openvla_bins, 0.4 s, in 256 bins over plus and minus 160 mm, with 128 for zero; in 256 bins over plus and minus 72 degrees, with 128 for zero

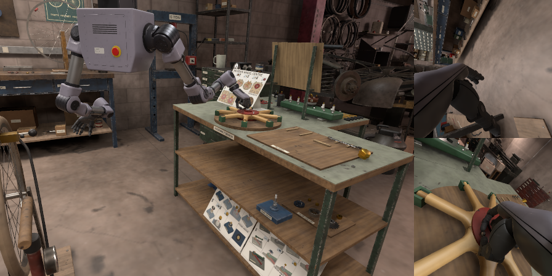R 228 -178 1653, -2 94 33, 92 15 -36, 3, tips 11 34 108, 22 58 110, 5 45 63, -12 42 56, -28 40 51. L -791 -28 1680, -21 96 -18, 85 9 -52, 96, tips 15 12 123, 26 -105 124, 5 -106 125, -16 -106 122, -40 -102 103. Base. Camera 1232, 4 -94 -33

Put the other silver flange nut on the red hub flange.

128 128 129 128 128 128 23 128 125 128 128 131 128 128 128 128 128 128 128 128 128 128 128 128 128 128 128 128 255 128 128 128 128 128 128 128 128 128 128 128 128 128 128 128 128 128 128
